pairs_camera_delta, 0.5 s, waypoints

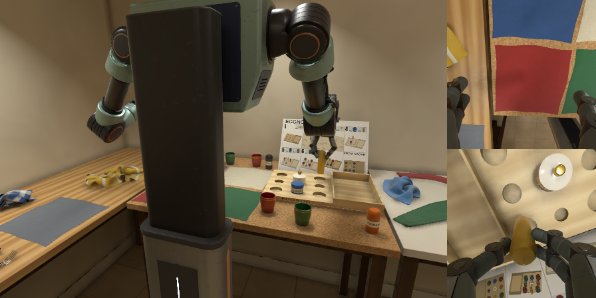R 444 27 1165, 2 96 27, -77 -16 62, 22, tips 0 -19 146, 12 20 147, -12 19 147. L -245 -39 1194, 3 96 28, 94 7 -34, 126, tips 0 75 145, 12 -74 147, -12 -74 147. Base. Camera 510, -2 -96 -28

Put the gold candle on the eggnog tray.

R: position x=-58 y=-1 z=+45 rotation rx=+0.2 ry=+0.1 rz=-0.1 grip=-15 thumb thumb_x=+0 thumb_y=+9 thumb_z=-3 index index_x=+0 index_y=-6 index_z=-2 middle middle_x=+0 middle_y=-8 middle_z=-2 | L: position x=+0 y=+0 z=+0 rotation rx=+0.1 ry=+0.0 rz=+0.0 | base forward=+0 left=+0 turn_left=+0.0
